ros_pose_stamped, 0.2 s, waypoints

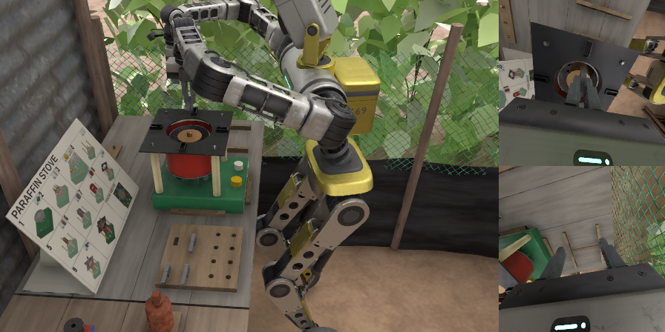R 423 -363 236, 0 0 -100, -20 -98 0, 64. L 385 -92 290, 0 0 -100, -98 19 0, 9. Base. Camera 363 1114 947, -10 -79 -60, -99 13 0
right_pose: {position: {x: 0.4232, y: -0.3634, z: 0.2360}, orientation: {x: 0.995, y: -0.100, z: -0.002, w: 0.002}}
right_gripper: {position: 0.0636}
left_pose: {position: {x: 0.3852, y: -0.0916, z: 0.2901}, orientation: {x: -0.635, y: 0.772, z: 0.003, w: 0.000}}
left_gripper: {position: 0.0092}
base: {forward: 0.0000, left: 0.0000, turn_left: 0.000}

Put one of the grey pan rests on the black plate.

right_pose: {position: {x: 0.4230, y: -0.3633, z: 0.2361}, orientation: {x: 0.995, y: -0.100, z: -0.002, w: 0.001}}
left_pose: {position: {x: 0.3772, y: -0.1293, z: 0.2811}, orientation: {x: -0.635, y: 0.773, z: 0.000, w: 0.000}}
left_gripper: {position: 0.0062}
